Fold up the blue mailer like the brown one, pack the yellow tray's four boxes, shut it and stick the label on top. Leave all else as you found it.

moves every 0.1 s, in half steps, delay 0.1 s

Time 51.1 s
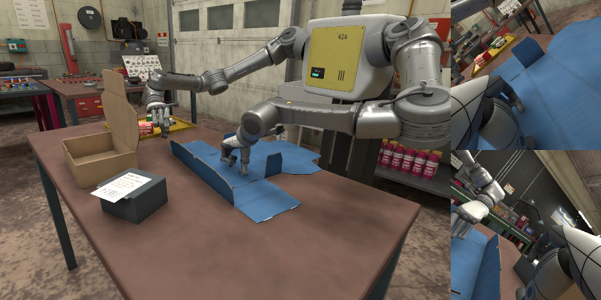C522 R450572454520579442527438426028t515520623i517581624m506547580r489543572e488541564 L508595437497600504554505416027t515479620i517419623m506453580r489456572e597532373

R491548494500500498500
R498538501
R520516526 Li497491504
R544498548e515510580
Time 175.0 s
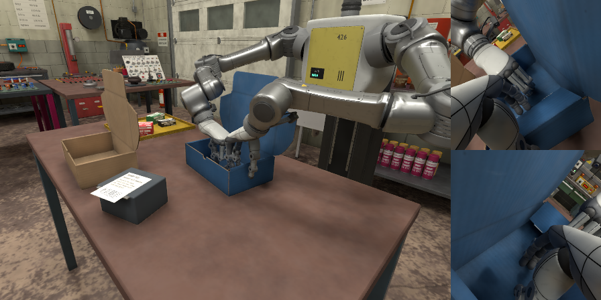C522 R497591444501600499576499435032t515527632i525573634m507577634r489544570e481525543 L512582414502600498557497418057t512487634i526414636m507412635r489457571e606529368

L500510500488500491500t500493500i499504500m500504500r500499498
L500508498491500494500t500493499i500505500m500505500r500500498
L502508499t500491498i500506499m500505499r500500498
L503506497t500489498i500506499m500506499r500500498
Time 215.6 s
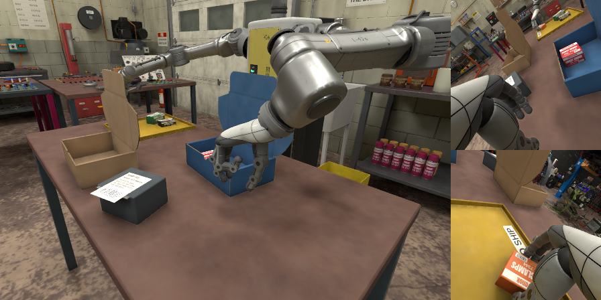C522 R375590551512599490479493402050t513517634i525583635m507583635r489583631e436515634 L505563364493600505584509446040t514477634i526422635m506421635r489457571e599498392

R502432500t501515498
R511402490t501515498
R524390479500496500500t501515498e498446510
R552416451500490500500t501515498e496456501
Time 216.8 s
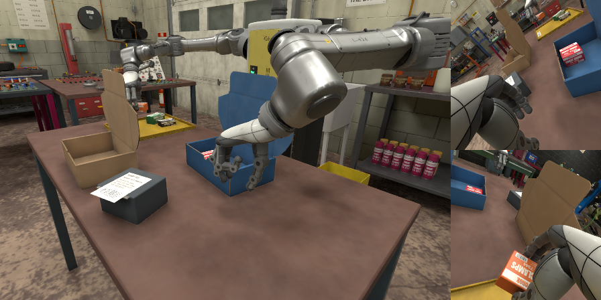C522 R409560517514599493500493400050t513517634i525583635m507583635r489583632e430502627 L506563364493600505584509446040t514477634i526422635m506421635r489457571e599499393

R591478408498484500500t500515498e476504422
R593480410498484500500t500515498i500492499e478502416
R595486410498482500500t500515498
R593488410498484500500t500515498
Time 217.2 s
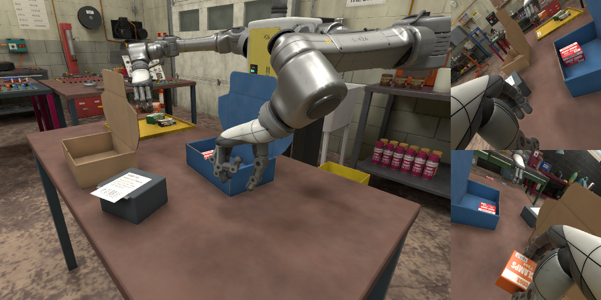C522 R428556497514599495513494401050t513517634i525583635m507583635r489583632e425503612 L506563364493600505584509446040t514477634i526422635m506421635r489457571e599498392

R593492410498484500500t500515498
R593498410498484500500t500515498
R593502408498482500500t500515498
R593508408500482500500t500515498e510516385
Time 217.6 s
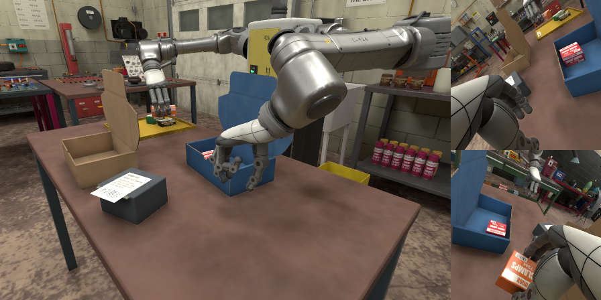C522 R447555477515599497525493403050t513517634i525583635m507583635r489583632e423506591 L505563364493600505584509446040t514477634i526422635m506421635r489457571e599498393

R593510410500484500500t500515498r500497499e517510383
R592512412498484500500t500515498e525512385
R593512410498484500500t500515498
R591510409498484500500t500515498r500498500
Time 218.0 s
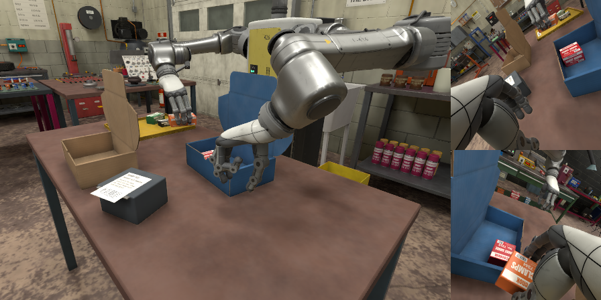C522 R467558458516599500537494407050t513517634i525583635m507583635r489583631e426508566 L506563364493600505584509446040t514477634i526422635m506421635r489457571e599498393

R593512410498484501500t500515498
R593512410498484501500t500515498
R591512409498484500500t500515498
R588518411496484499500t500515498e576508393
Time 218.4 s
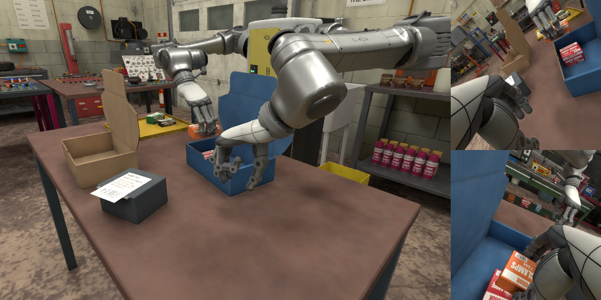C522 R486561438515599502548494412050t513517634i525583635m507583635r489583631e437511542 L505563364493600505584509446040t514477634i526422635m506421635r489457571e599498393

R585530418496484499500t500515498
R559566447498490501500t500515498
R531600477t499515498
R511604497t499515498e528540486
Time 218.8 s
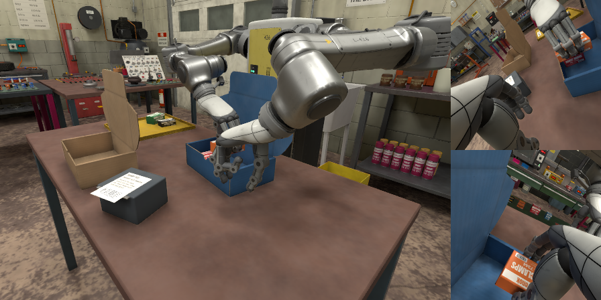C522 R503569421515599504557494418050t513517634i525583635m507583635r489583631e452514523 L506563363493600505584509446040t514477634i526422635m506421635r489457571e599498393

R503584505t499515498e516508487
R497558505t499515498e511498490
R499536504t499515498e510502492
R501516502t499515498e507502496 L501498502
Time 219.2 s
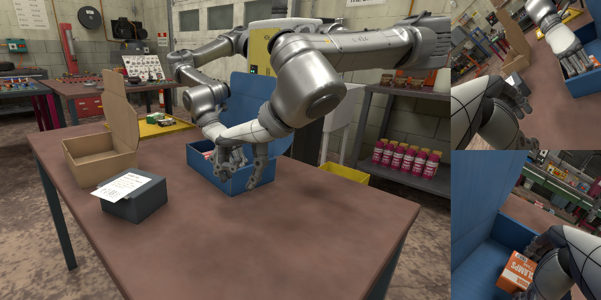C522 R505587421515599503557493418050t513517634i525583635m507583635r489583631e456519521 L505563364493600505584509446040t514477634i526422635m506421635r489457571e599498393

Rt499515498
Rt499515498
Rt499515498
Rt499511499i499494500m499497500
Rt500504500i500498500m500499500r500499500
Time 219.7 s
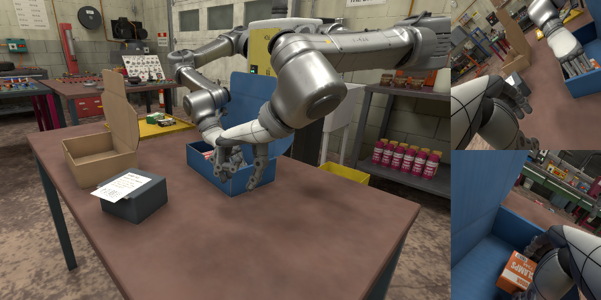C522 R505589421515599502557493418050t513517634i525583635m507583635r489583631e456519520 L505563364493600505584509446040t514477634i526422635m506421635r489457571e599498393

Rt500499500i500501500m500501500r500501500
hold
Ri500501500m500501500r500502500
Rt500500499i500501500m500501500
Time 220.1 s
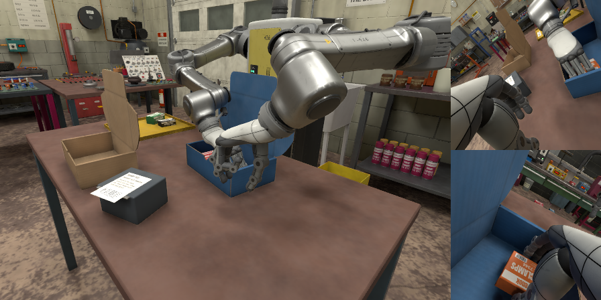C522 R505589421515599502557493418054t513515634i525584635m507584635r489584631e456519520 L505563364493600505584509446040t514477634i526422635m506421635r489457571e599498393

Rt500498500i500503500m500503500r500503500
Rt500497500
Rm500503500
Rt500499500
